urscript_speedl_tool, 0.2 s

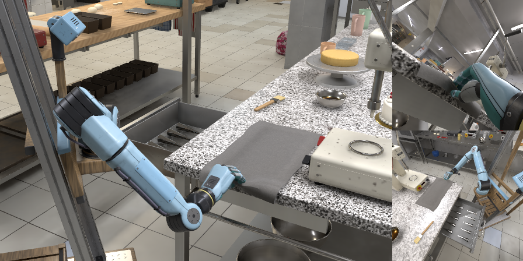R 117 719 1229, 59 46 66, 23 -88 41, 6, tips 15 33 125, 21 57 126, 4 51 127, -13 48 122, -28 53 110. Camera 889, 1 42 91, 100 -2 0

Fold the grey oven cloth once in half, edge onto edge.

speedl(in_tool([-0.006, 0.108, -0.031, 0.30, -0.01, -0.05]), a=5)
rq_move(255)
set_thumb([0.006, 0.070, -0.024])
set_index([-0.004, -0.040, -0.012])
set_middle([0.004, -0.021, -0.004])
set_ring([0.000, 0.000, 0.000])
set_little([0.000, -0.010, -0.005])
